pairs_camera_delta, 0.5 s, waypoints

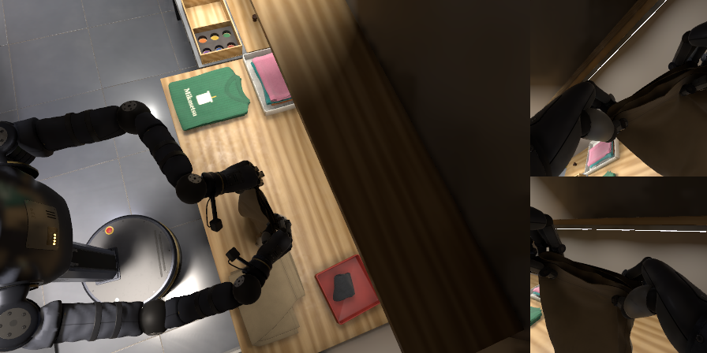R 25 130 931, -7 -51 86, 88 -44 -19, 0, tips 14 44 122, 22 56 125, 3 57 125, -12 51 121, -27 53 109. L -32 23 915, 23 10 97, -91 39 17, 0, tips 18 -42 123, 20 -58 126, 3 -53 125, -13 -49 122, -27 -51 109. Base. Camera 2136, 7 -31 -95

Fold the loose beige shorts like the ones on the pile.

R: position x=-31 y=-20 z=+27 rotation rx=-1.0 ry=+0.6 rz=+0.3 thumb thumb_x=+7 thumb_y=+34 thumb_z=-21 index index_x=-3 index_y=-23 index_z=-11 middle middle_x=+1 middle_y=-12 middle_z=-5 ring ring_x=+0 ring_y=+0 ring_z=+0 little little_x=+0 little_y=+0 little_z=+0 | L: position x=-31 y=-23 z=+31 rotation rx=-1.1 ry=+0.2 rz=+0.3 thumb thumb_x=+4 thumb_y=-36 thumb_z=-22 index index_x=-1 index_y=+27 index_z=-12 middle middle_x=+1 middle_y=+9 middle_z=-5 ring ring_x=+0 ring_y=+0 ring_z=+0 little little_x=+0 little_y=-1 little_z=+0 | base forward=+0 left=+0 turn_left=+0.0
